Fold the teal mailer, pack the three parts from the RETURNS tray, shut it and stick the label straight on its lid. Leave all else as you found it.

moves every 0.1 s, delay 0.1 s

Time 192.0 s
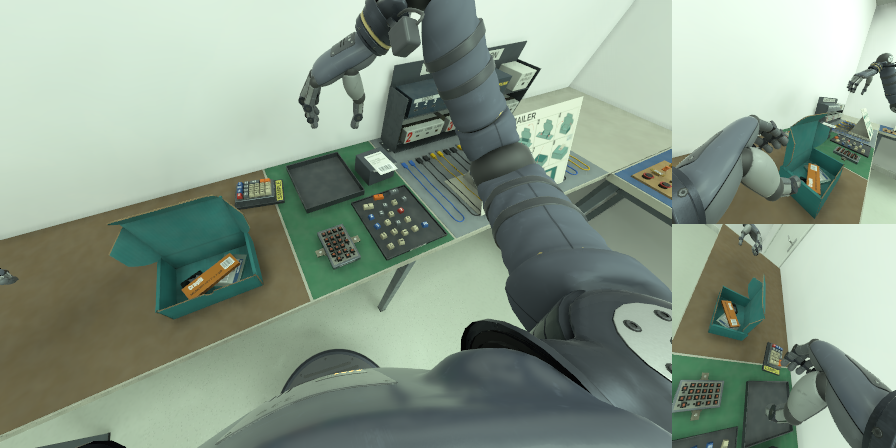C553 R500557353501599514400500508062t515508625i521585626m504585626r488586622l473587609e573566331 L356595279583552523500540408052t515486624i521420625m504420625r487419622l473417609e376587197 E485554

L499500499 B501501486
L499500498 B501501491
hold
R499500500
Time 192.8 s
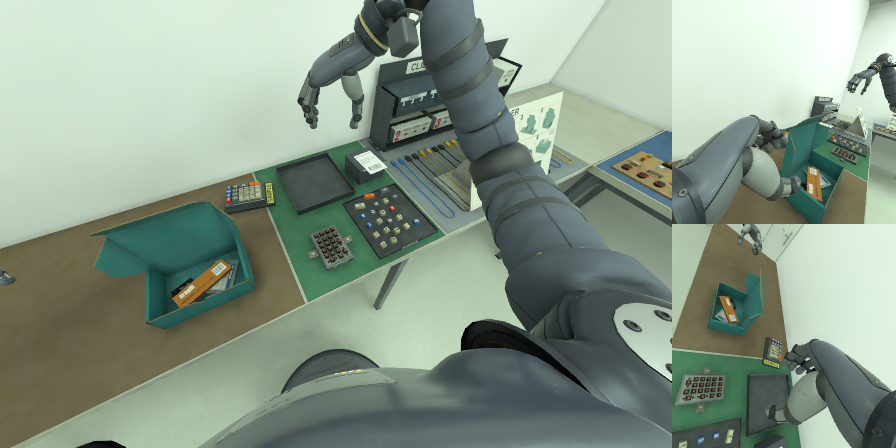C553 R499557353501599514400500508062t515508625i521585626m504585626r488586622l473587609e574566330 L356595278583552523500540408052t515486624i521420625m504420625r487419622l473417609e376587198 E485554

R470532504484505514500 L497508518
R462541506480506517500t500504500 L495510523
R462541506480506517500t500503500i500498500 L494510523
R463541504480507517500t500511499i500494499m500497499 L495509522
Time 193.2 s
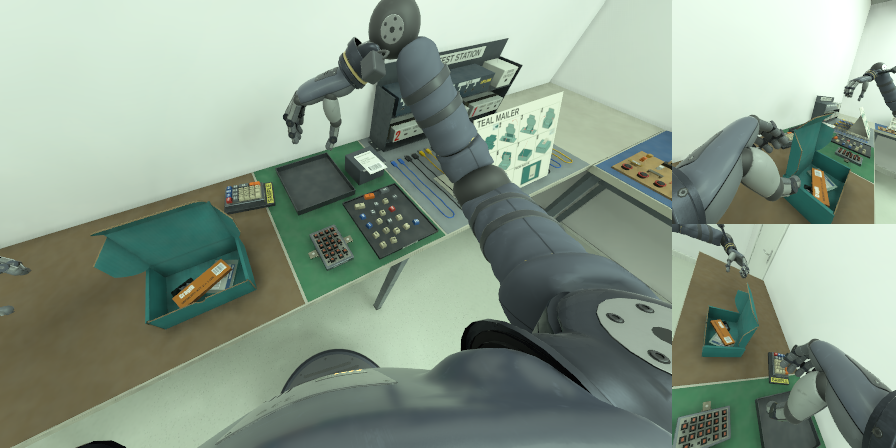C553 R486570354482598492403484517054t515512625i521581626m504580626r488581622l473583610e571577328 L355598285583551523500540408052t515486624i521420625m504420625r487419622l473417609e375587203 E485554

R464540503480507517500t500502500i500498500m500499500 L496509521
R464541503480507517500t500499500i500501500m500501500 L496509521
R463542503480506517500 L496510522500499500500
R463542504481506517500m500501500 L495510522
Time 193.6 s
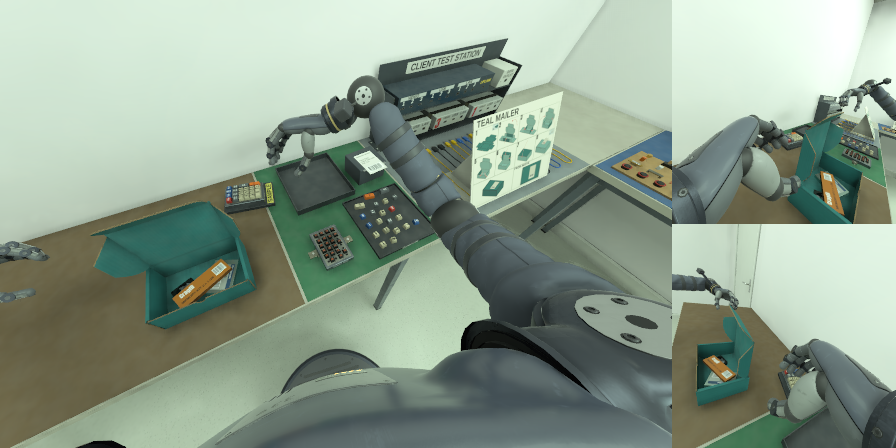C553 R472584355461587469410470531048t515516625i521578625m504579625r488581622l473583609e563594321 L353601293583551523500540409052t515486624i521420625m504420625r487419622l473417609e373588214 E485554

R463541503481507517500 L495510522
R463542502480507517500t500499500e478525478 L495510521
R465540502482507516500e478519481 L496509520
R479525502489504510500 L498505513
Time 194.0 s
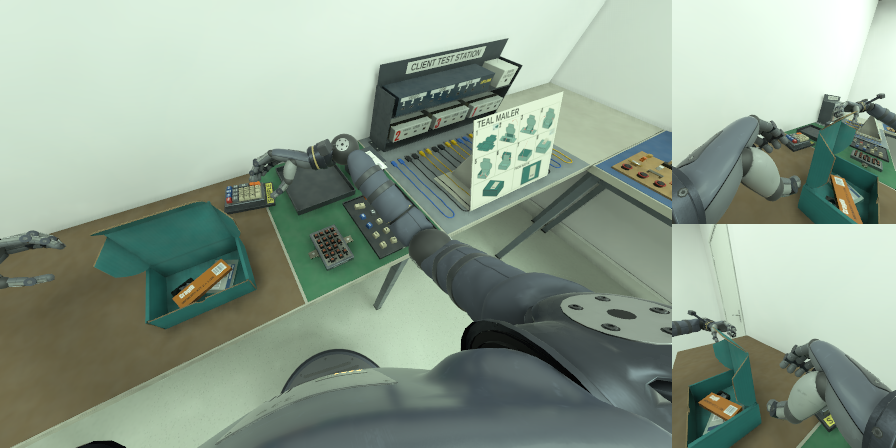C553 R453603355436559450424461552051t515514625i521580625m504580625r488581622l473583609e553607311 L350606304583551523501540408052t515486624i521420625m504420625r487419622l473417609e373588226 E485554

R492509500
hold
hold
hold
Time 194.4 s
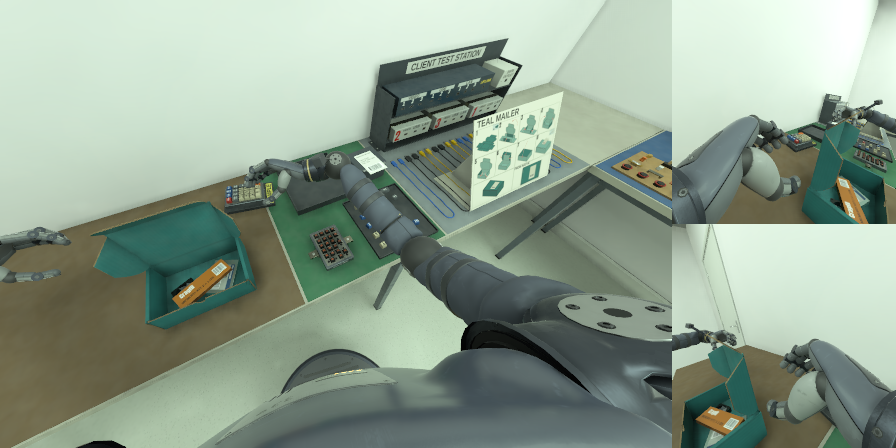C553 R449607355432551448427460556052t515514625i521580625m504580625r488581622l473583609e548609308 L350607306583551524501540408052t515486624i521420625m504420625r487419622l473417609e373587230 E485554

hold
R501500501
hold
hold
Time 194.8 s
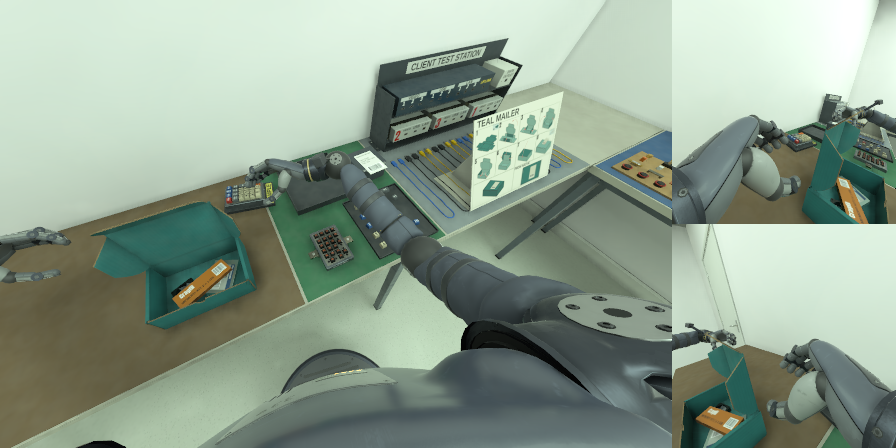C553 R449607355432552448427460556052t515514625i521580625m504580625r488581622l473583609e549609308 L350607306582551524501540408052t515486624i521420625m504420625r487419622l473417609e373587230 E485554

hold
hold
R486500488t500503500i500498500m500499500r500498500l500498500 L519500504t501496500i500501500r500502500l500502500
R471499475t500510499i500495500m500497500 L537500508t501491500i500504500m500502500e507517467
R463499469t500505500i500498500m500498500 L546500509t500497500i500501500m500501500e509517467
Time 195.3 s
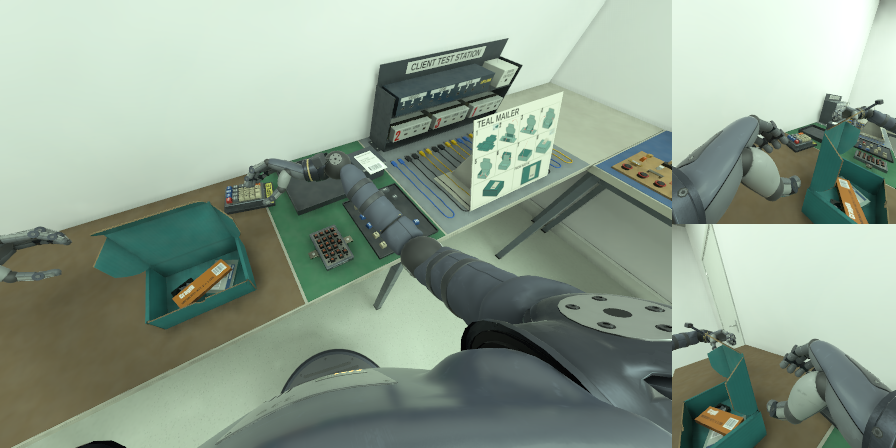C553 R447607354432552448427460556051t515514625i521580625m504580625r488580622l473583609e548610307 L353607307582552524501540408051t515486624i521420625m504420625r487420622l473417609e374589227 E485554

R464498472500501500500t500499500 L543499510t500502500i500501500m500502500e509513477
R470500477 L537500511e508511485
R476501482 L529500509
R480500485 L525500507
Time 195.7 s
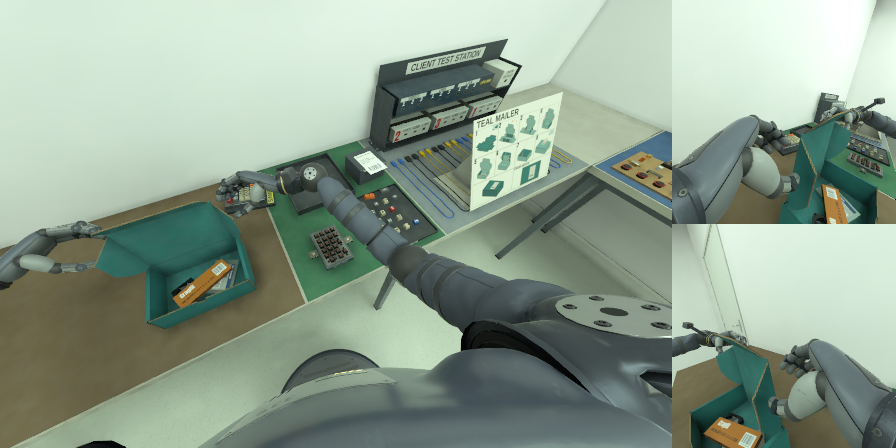C553 R433607342431552449428460556046t515517624i521578625m504578625r488579622l473581609e541612304 L370607311582552523501540408047t515483624i521422625m504421625r487421622l473419609e377595217 E485554

R483499485501500501500 L523500504501500500500
R492501483507499502500 L518502495506501504500
R502503481514498503500e512508493 L513503487511501509500
R508505480517498504500e521508495 L511505482514501511500
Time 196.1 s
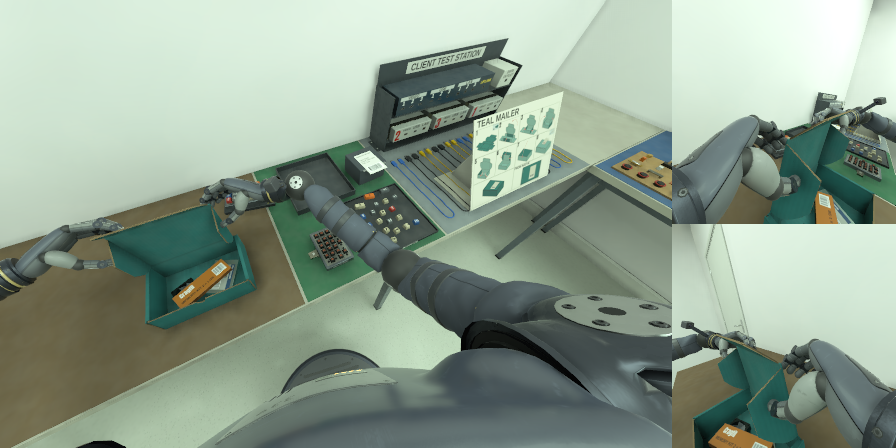C553 R426607336431553450428457554048t514515624i521578625m504578625r488579622l473581609e538613301 L380607312581553525499543410048t515485624i521422625m504422625r487421622l473419609e380598213 E485554

R509507480517499504500e520509493 L511506482514502511500
R508508481517499504500 L511508482514502511500
R507510482517499504500 L510510483514501511500
R506512482517499504500 L510512484513501512500
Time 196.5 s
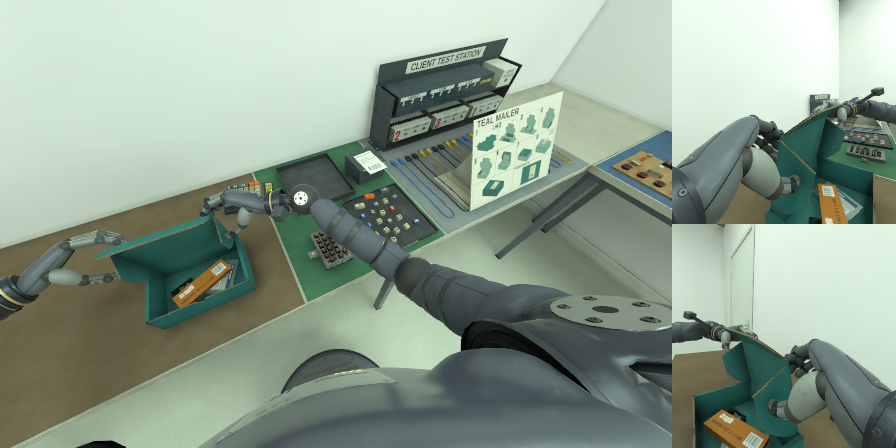C553 R429610329429559462429443542048t514515624i521578625m504578625r488579622l473581609e546617298 L383610306574559533490558419048t515485624i521422625m504422625r487421622l473419609e385603205 E485554

R506514482518499503500t501501500 L510513484513501512500
R506516483518499503500 L510515485513501512500e518511486
R505518484518500503500i501499500 L510517486513500512500e519511486
R504519485517501502500 L509519487512499512500t501499501
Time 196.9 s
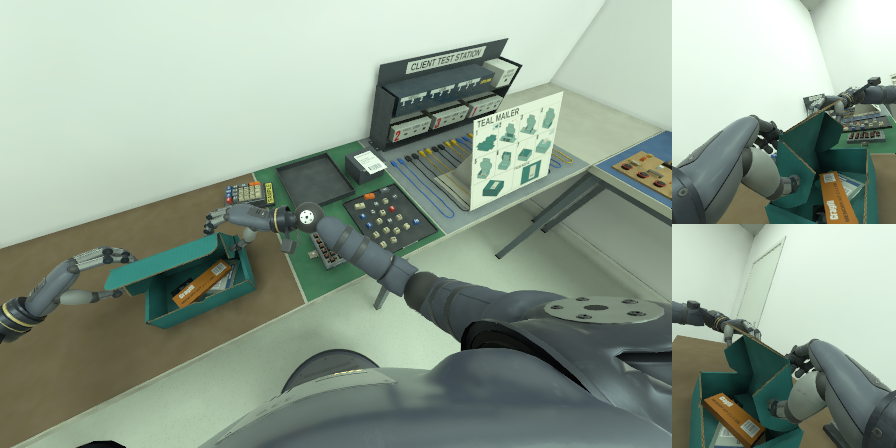C553 R432616321426564479433429521048t515515624i521579625m504578625r488579622l473581609e551622292 L387616299562564546477571433049t515485624i521421625m504422625r487421622l473419609e393609198 E485554

R504520487516501501500 L508520489511499512500i500501500
R502513492510501501500 L505514494507500508500
R500506497504500500500t501500500
Li500501500
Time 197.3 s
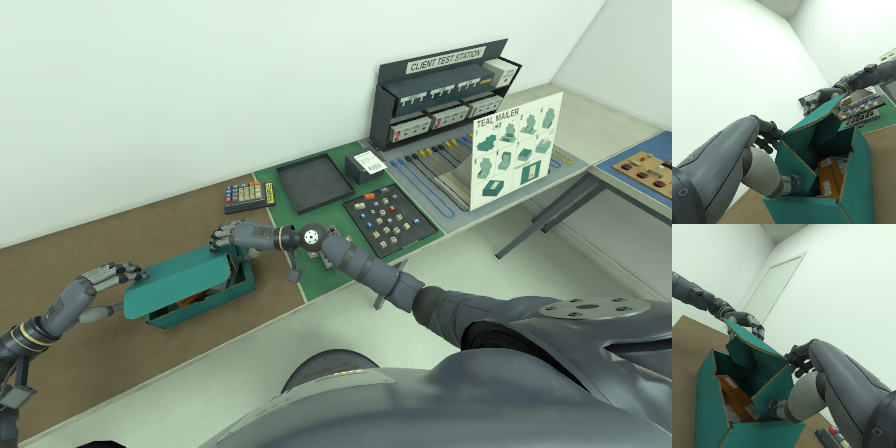C553 R434623317424565494435424506048t515515624i522579625m504578625r488579622l473581609e555625285 L390623295550565557465575444048t515485625i521421625m504422625r487421622l473419609e401613194 E485554

Ri500498500
R502498501499500500500t501499500i499500500m500502500r500502500l499502500 Lt501501499i500499500m500498500r500498500l500498500
R512490507495500499500t501498500i499501500e512494512
R522480513489500498500e519490519 Lt501502499i501498500
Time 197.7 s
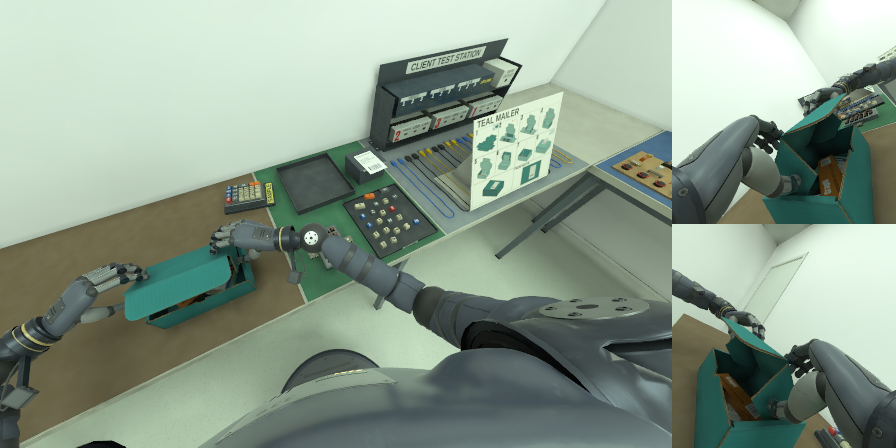C553 R434623317424565494434425506049t515515624i521579625m504579625r488579622l473581610e555625285 L390623295551565557465575444049t515485625i521422625m504422625r487421622l473418609e401613194 E485554

R521477511481499497500i500501500e515490518 L501500500
R513479503475498496500t499500500
R506481498472498495500
R504481496471498495500
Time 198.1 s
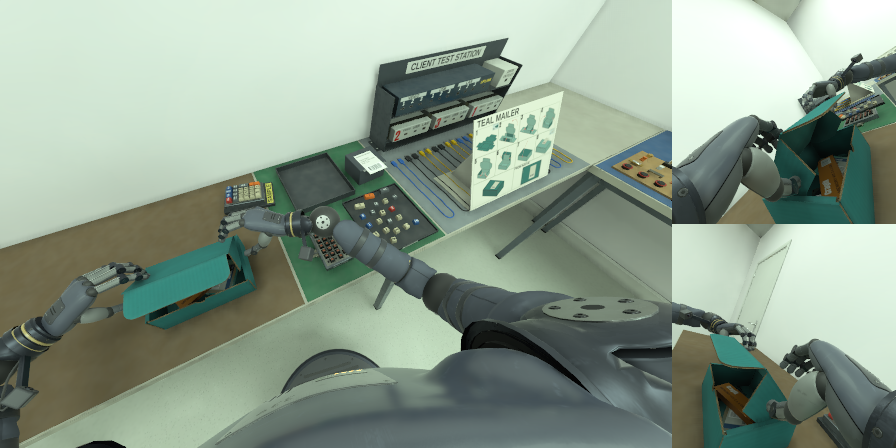C553 R441616320427565480432430520052t516513624i521580625m504580625r488581622l472583610e560621292 L390623295551565556465575444052t515487624i521419625m504420625r487419622l473417609e401613194 E485554

R505483496471498495500
R505483496471498495500 Li499501500
R502483494472498494500 Lt500500501i499502501
R495484491472499494500
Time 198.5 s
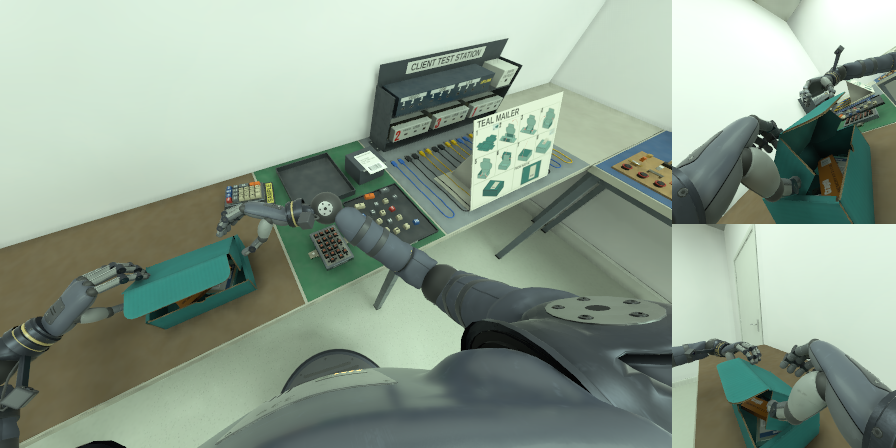C553 R444607317433554449425452546052t515513624i521580625m504580625r488581622l472583610e560619296 L390623295551565556465575444053t515487624i521419625m504420625r487419622l473417609e401613194 E485554

R482487486475499493500e486493511 Li500502500
R470491482478499493500e478493511
R467500481483500493500 Lt501499500
R471511482488500495500 L497499502
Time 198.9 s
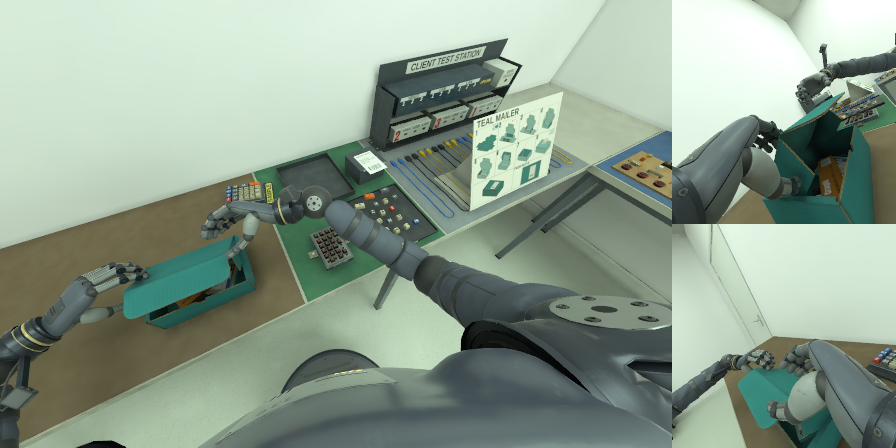C553 R437601311439538430421479558052t515513624i521580625m504580625r488581622l472583610e554616300 L390623295551565556465575444053t515488625i521419626m504420625r487419622l473417609e401613194 E485554

R484522487494500497500 L481492510497502503500i500502500
R496527493 L467486521493505507500t500499500
R501519498 L476492534486511513500i500502500
R501508500 L494503543480515519500i501500500
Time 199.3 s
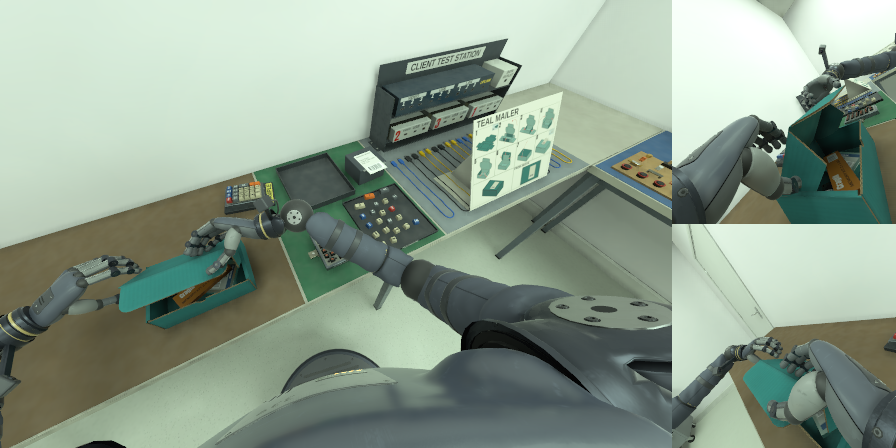C553 R429608305441533426420490559052t515513624i521580625m504580625r488581622l472583609e548618298 L383620299549570552460571442052t516487625i521420626m504420625r487419622l473417609e393609201 E485554

L503509544478516521500i500499500
R501501500 L505510541479515521500
Rl499499500 L508511540480515521500e493483569
Rr499499499 L511513542480515521500
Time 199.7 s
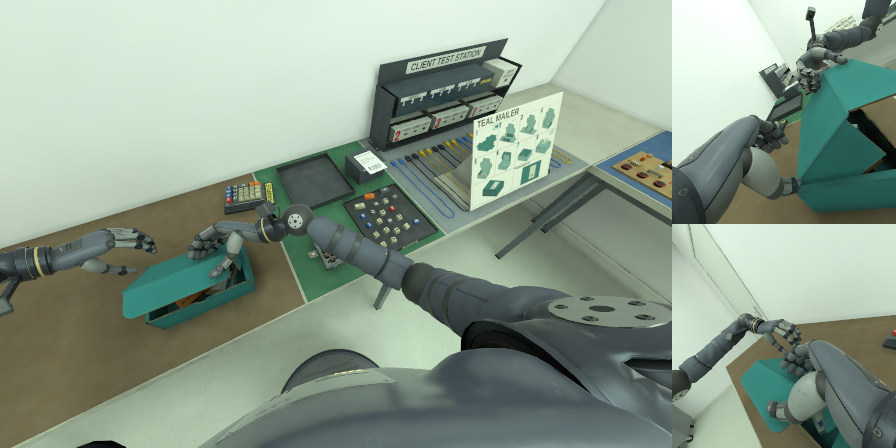C553 R430610305441534426420490559052t515513624i521580625m504580625r488582622l473584609e549619297 L381624313538590521434542438052t515487625i521420626m504420625r487419622l473417609e378596224 E485554

R500502499505500502500 L521518540482513518500
R499506496513500507500 L534526532487509513500
R499508494520500511500l499499500 L540528518493505508500
R498509492523500513500 L535522502
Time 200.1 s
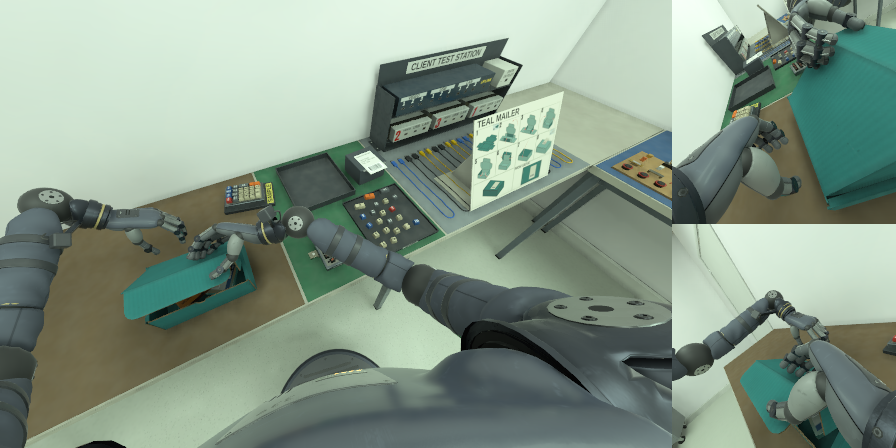C553 R429611304440537429421481558052t516513624i521580625m504580625r487581621l472583609e549619295 L389633329511598486415502448052t515487625i521420626m504420625r487419622l473417609e382593251 E485554

R496509495523500513500 L523513495
R495510500521500512500r500500501l500501500 L510506495
R494510507517500511500t497500500
R493510513513500509500t496501500 L500500501
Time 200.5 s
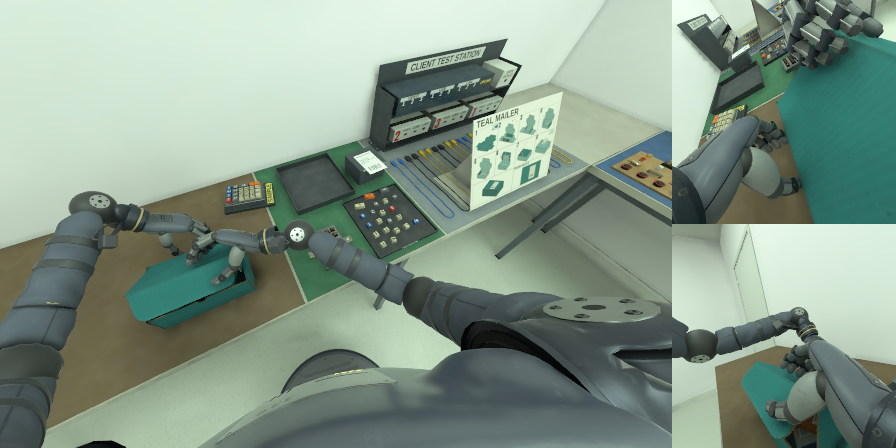C553 R428615303432546442427450547052t518513624i521580625m504580625r487581621l472582609e549623290 L399640330507599484414498449052t515487625i521420626m504420625r487419622l473417609e385597252 E485554

R493510514509500506500t495501500
R494511512506501504500t494503500
R496514508t493503500
R498517504500500500500t492503499
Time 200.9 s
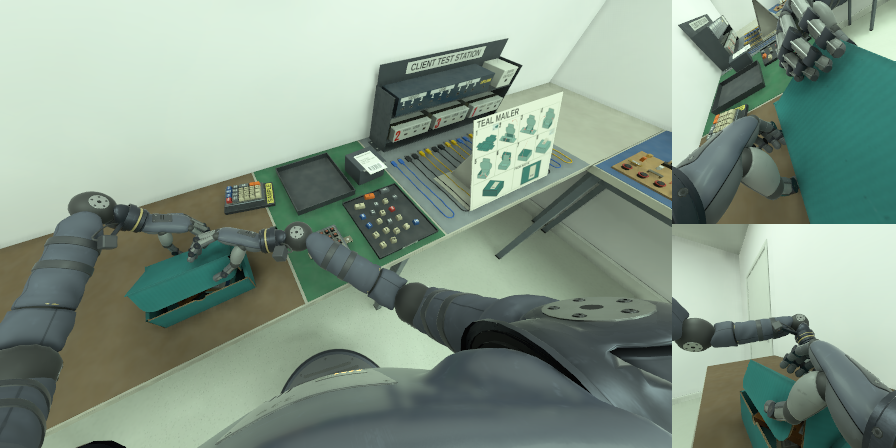C553 R425619307428547449432438539054t519511625i521580625m504580625r487581622l472583609e544624287 L399640330508599485414499449052t515487625i520420626m504420625r487419622l473417609e385597251 E485554

R501518499498500498500t492503499 Lt500500499i501499499
R503517495496501497500t493502499
R506514490495501496500t494502499
R508511485494500495500 Li502498500
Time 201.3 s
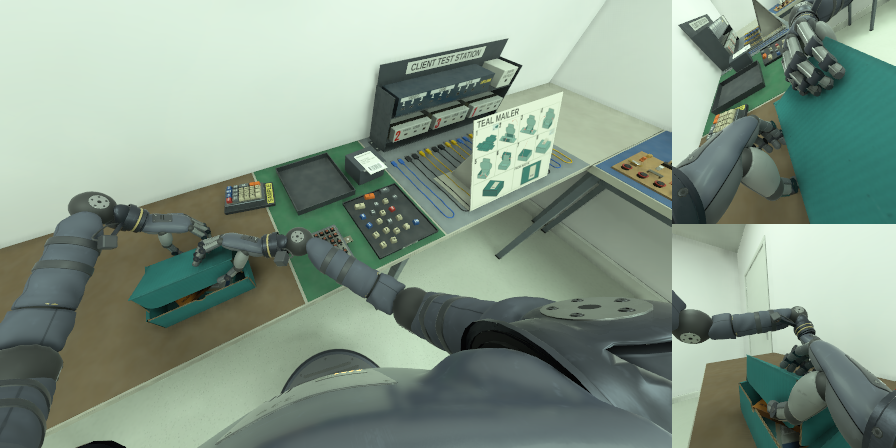C553 R425625307428546448431439540052t514513624i521580625m504581625r487582622l472583609e544625284 L399640330508599485414499449051t515486624i520420625m504420625r487419622l473417609e385597251 E485554

R509510483494500496500t498504500r500495499
R509512483496500497500l501498500 Lt500500501i501499501
R507514485t501503500r501494499 Li499501501
R506517487t501501500r501494500l500497500 L500500500
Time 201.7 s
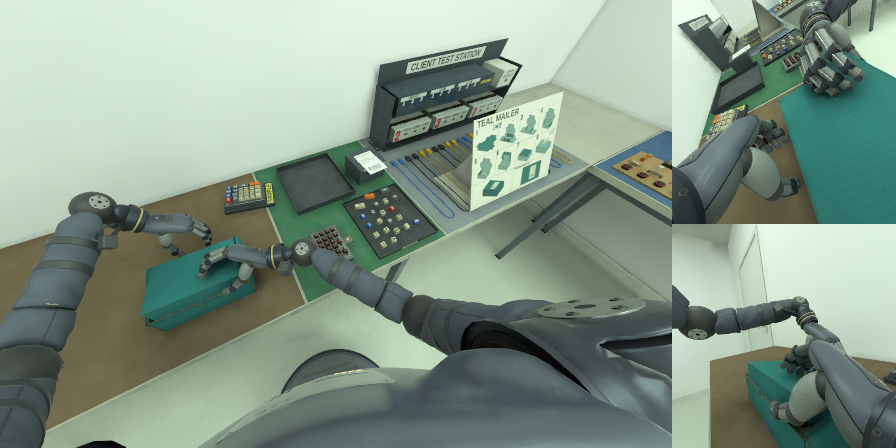C553 R429629301430546445429446546050t511515624i521580625m504580625r487584621l472585609e549627280 L399640330508599485414499449053t515487624i522419625m504420625r487419622l473417609e385597251 E485554

R504514491499499499500t502499500l500497501 Li499501500
Rt503498501r500497500
Rt503497500l499496501
Rt502498500
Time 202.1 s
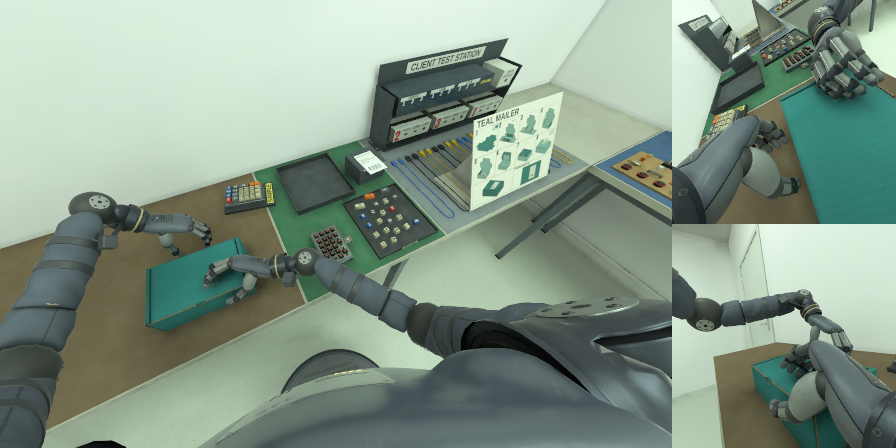C553 R430634297431546445428447545050t513515624i521580625m504580625r488579621l474585609e551628277 L399640330508599485414499449052t515487625i521420626m504420625r487419622l473417609e385597251 E485554

Rr499500500
R507489500500501499500t500501500i500499500m500499500l499499500e511498507 L497487501t500492500i500509500m500508500r500508500l500509500
R518467502500502499500t501508500i500496500m500498500r500499500e525496514 L493463503t501496499i500502500m500501500r500506500l500506500
R531460512502504500500t501509499m500498499e535494515 L497447498502497500500t501482497i500509499m500505499r500506500l500506500
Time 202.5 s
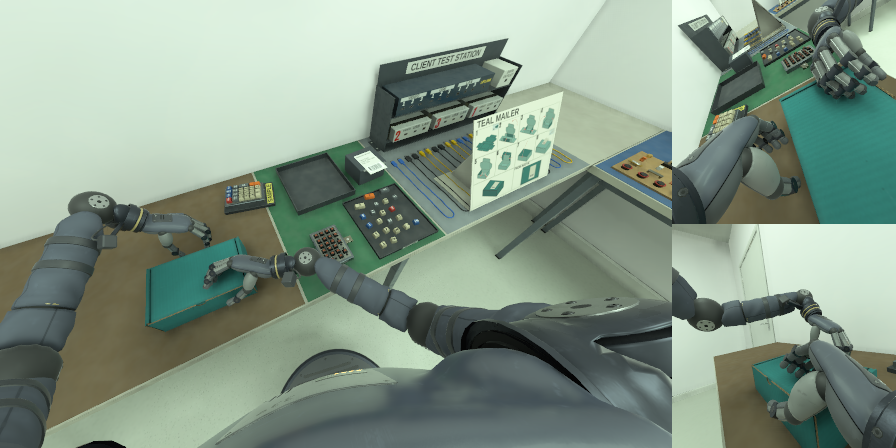C553 R432633297431547445428448545052t515513624i521580625m504580625r487579621l473582609e553628278 L399638330508598485414499449049t515485625i521421626m504421625r487421622l473419609e385597251 E485554

R542473525505507501500t500509499i500495499m500497499r500499500e540493509 L508448484506493499500t500496500i500505500m500505500r500505500l500504500
R548488536507510500500t500503500i500497500m500498500r500498500l500495500 L519458470509488498500t500498500m500504500
R548494539508511500500t501515497i500491498m500495499 L527468461512484497500t500503501m500504501
R547496538508510500500t500496501i500501501m500498501 L532475457513483497500t501491499i500505499m500502500
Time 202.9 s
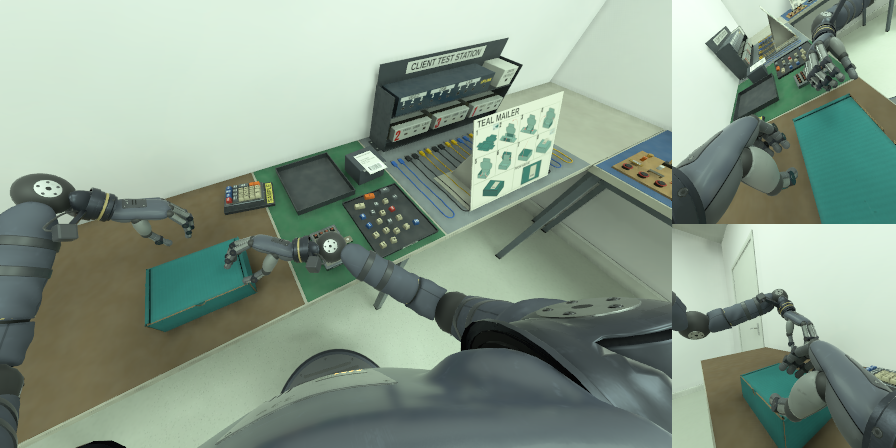C553 R447621307426550455433444549038t515523624i521574625m504577625r488577621l473582609e569625282 L401617325510599493419504441032t515476624i521429625m504428625r487429622l473426609e379593241 E485554

R546497537507510500500 L534478457512483497500t502478494i500512497m500505499
R546498538507510500500i500505501 L531481463511486497500t500501500i500499500m500501500
R547497540507510500500 L519488479506493497500
R548497541507510500500 L506496493
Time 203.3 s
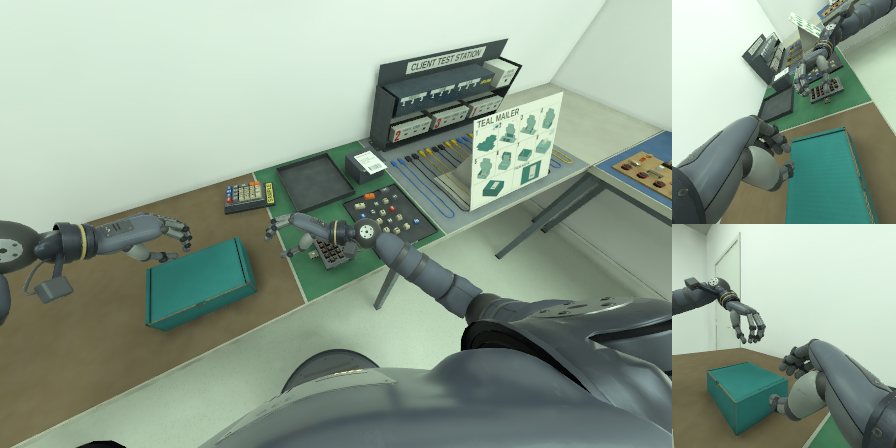C553 R467620324420554473441439552040t515520624i521575626m504575626r488576621l473578609e583621280 L415608309512598514436519426014t516463621i521437624m504431625r487430622l473427609e375591213 E485554

R548498542508511500500 L499501501500500499500
R548498542508511500500
R549497540508511500500 L500500500
R549497540508511500500
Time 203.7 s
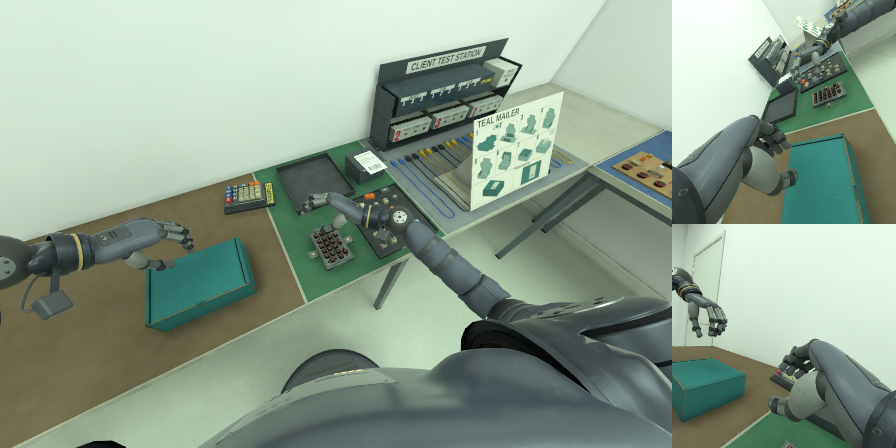C553 R487619342418556492449433553041t515519625i521575625m504575626r488576621l473578609e592619276 L416607307514598516438521425031t515476624i521430625m504430625r487430622l473427609e376591210 E485554

R548498540508511500500
R548498541508511500500e504498500
R548498541508511500500
R548497541508511499500
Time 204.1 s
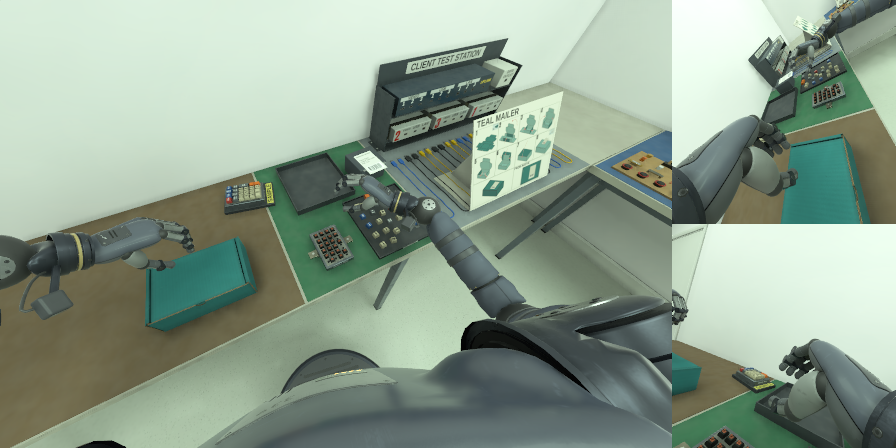C553 R508618360418556512458426553041t515519625i521575625m504575626r488576621l473578609e594618274 L416607307514598516437521425031t515476624i521430625m504430625r487430622l473427609e376591210 E485554

R548497541507511499500
R548497541508511500500
R548498541508511500500e494498514
R545501541507511500500e493496518
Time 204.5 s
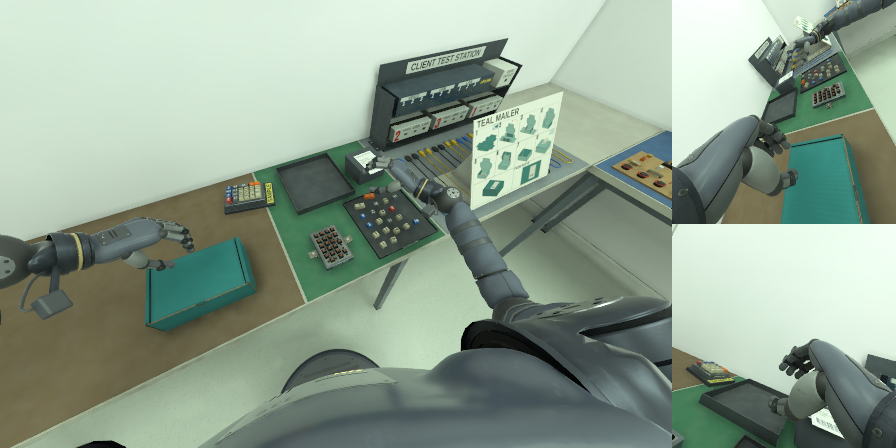C553 R529616379421553531466420550041t515519625i521575625m504575626r488576621l473578609e592618278 L416606307514598516437521425031t515476624i521430625m504430625r487430622l473427609e376591210 E485554

R539508540507510500500e488496522
R528518536506508500500
R511528529
R499530520501502499500
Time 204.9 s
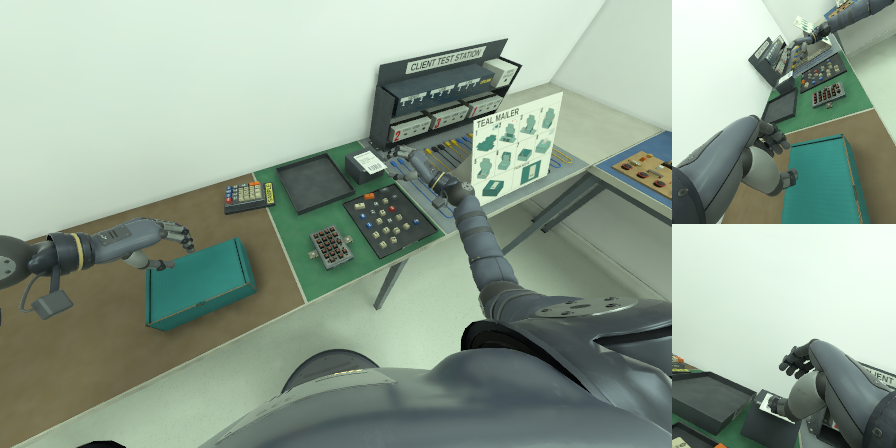C553 R545620396427549547473415546041t515519625i521575625m504575626r488576621l473578609e587617287 L416607307513598516437521425031t515476624i521430625m504430625r487430622l473427609e376591210 E485554

R496519509
R499506502
hold
hold
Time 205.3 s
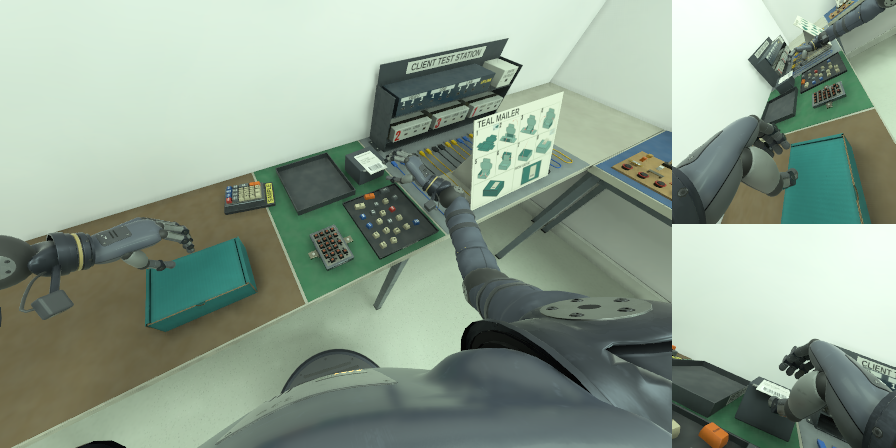C553 R545628402428549549473415545041t515519625i521575625m504575626r488576621l473578609e582616292 L416607307514598516437521425031t515476624i521430625m504430625r487430622l473427609e376591210 E485554

hold
hold
R499500499 L499500500
L499500500
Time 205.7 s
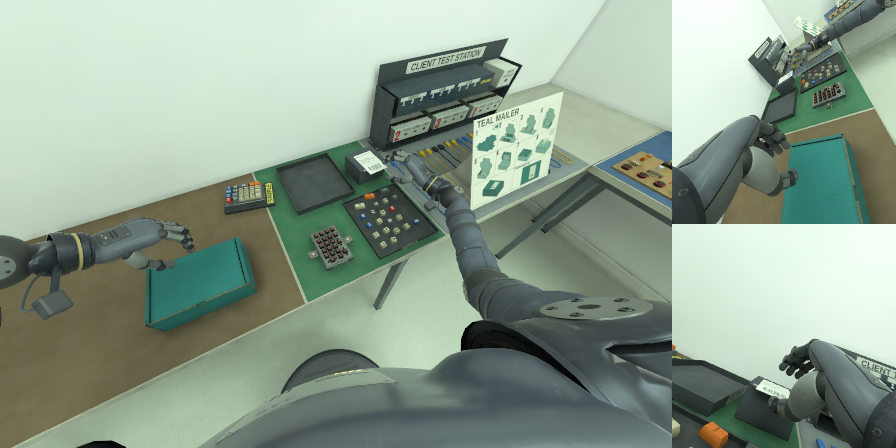C553 R545628402428549549473415545041t515519625i521575625m504575626r488576621l473578609e582616292 L416607307514598516437521425031t515476624i521430625m504430625r487430622l473427609e376591210 E485554

hold
hold
R495509508t500506500i500495500m500494500r500496500l500495500
R490517516
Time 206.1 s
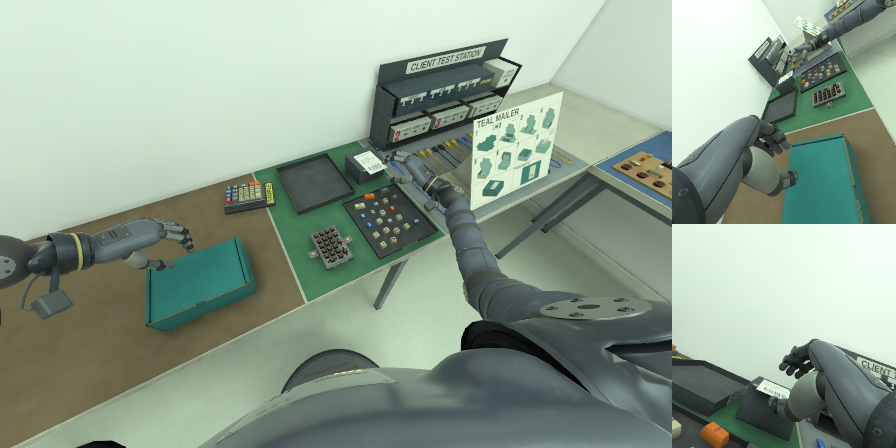C553 R545628402428549549473415545041t515519625i521575625m504575626r488576621l473578609e582616292 L416607307514598516437521425031t515476624i521430625m504430625r487430622l473427609e376591210 E485554

R488516518i500495500m500494500r500496500l500495500
R489509516t500505500i500495500m500494500r500496500l500495500 L500501501
R492504513t500504500i500495500m500494500r500496500l500495500
R494502510t500504500i500495500m500494500r500496500l500495500
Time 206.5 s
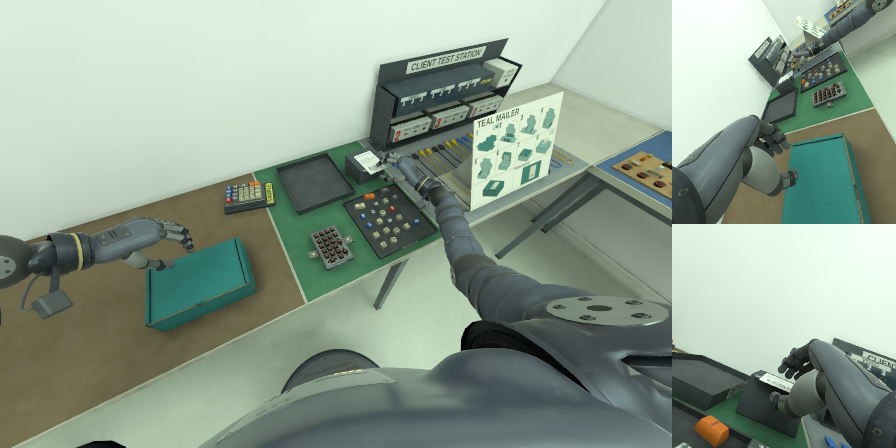C553 R541634408428549549473415545028t515525625i521569625m504568626r488571621l473572609e575612301 L416607307514598516437521425031t515476624i521430625m504430625r487430622l473427609e376591210 E485554

R497501506t499505500i500494500m500494500r500496500l500495500
Ri500495500m500494500r500496500l500495500
Rt500504500i500494500m500494500r500496500l500495500
Rt500505500i500494500m500494500r500496500l500495500
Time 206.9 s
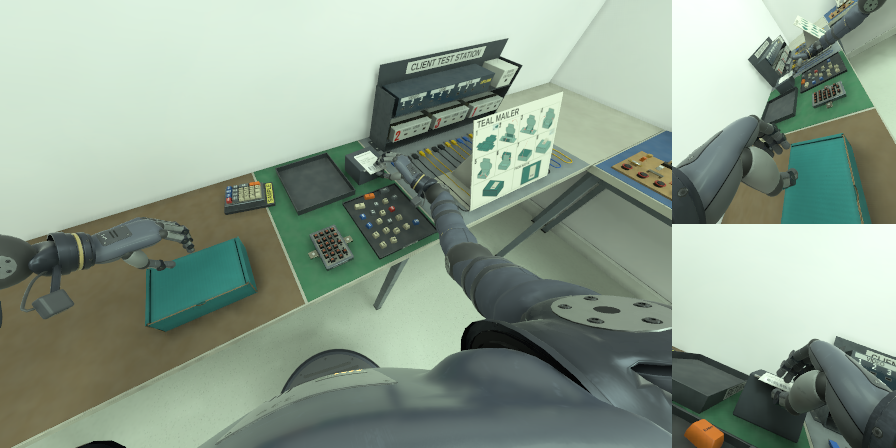C553 R539634411428549549473415545016t515531625i521562626m504560626r488566621l473565609e573610305 L416607307514598516437521425031t515476624i521430625m504430625r487430622l473427609e376591210 E485554

Rt500505500i500494500m500494500r500496500l500495500
Rt500505500i500494500m500494500r500496500l500495500
Rt500505500i500494500r500496500l500495500
Rt501507498i500496499m500497498r500493500l500492500
